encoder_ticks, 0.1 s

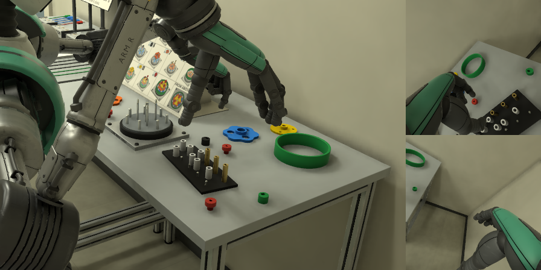R joints 20 81 45 116 92 -111 21, 342 -415 1213, 0 0 -100, 100 0 0, 96, tips 15 -12 123, 21 106 124, 4 106 125, -13 107 122, -28 104 102. L joints 81 34 -60 114 48 -102 66, 506 67 1032, 0 0 -100, -100 -4 0, 30, tips 15 -13 125, 15 -73 126, 6 -44 74, -10 -40 66, -21 -39 60. Torso joints 236. Base. Camera 88 -1000 1469, 32 85 -41, 94 -32 7
2275,2973,2559,3367,3089,782,2289,96,15,-12,123,21,106,124,4,106,125,-13,107,122,-28,104,102,2970,2432,1367,3347,2595,884,2799,30,15,-13,125,15,-73,126,6,-44,74,-10,-40,66,-21,-39,60,236,0,0,2048

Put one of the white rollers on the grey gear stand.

2275,2973,2559,3367,3090,782,2289,96,15,-12,123,21,106,124,4,106,125,-13,107,122,-28,104,102,2898,2534,1369,3419,2574,936,2801,20,15,-22,125,15,-67,126,6,-44,74,-9,-40,66,-21,-39,60,236,0,0,2048
